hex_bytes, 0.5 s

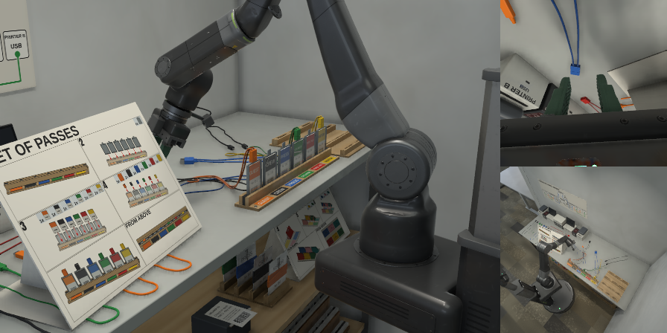R -232 413 1305, -45 89 -8, 53 19 -83, 34. Base. Camera 1413, 0 31 95, 100 0 0

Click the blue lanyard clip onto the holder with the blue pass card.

6526A8B8F716629AE3B07800800800
